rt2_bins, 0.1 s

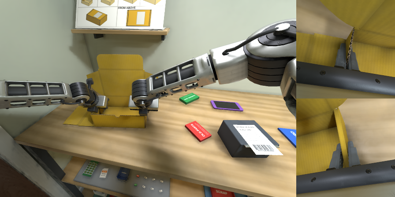R 554 13 842, 57 -2 -82, -6 -100 -1, 12. L 607 230 819, 62 -5 -79, -8 -100 0, 2. Base. Head 0 34. Camera 127 -1 1196, 83 0 -56, 0 -100 0

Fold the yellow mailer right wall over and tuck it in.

0 128 128 128 128 128 128 237 128 128 128 128 128 128 255 128 128 128 128 128
